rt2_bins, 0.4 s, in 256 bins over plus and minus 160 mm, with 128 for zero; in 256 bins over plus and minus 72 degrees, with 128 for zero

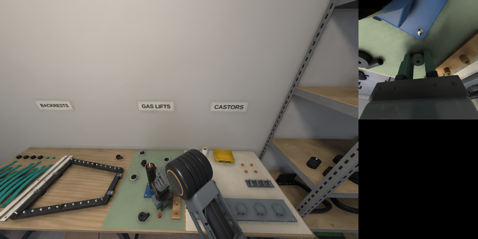R 381 266 16, 1 0 -100, 63 -77 0, 27. Base. Camera 31 168 766, 87 2 -49, 2 -100 0

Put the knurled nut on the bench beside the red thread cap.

0 128 128 126 128 128 128 153 128 128 128
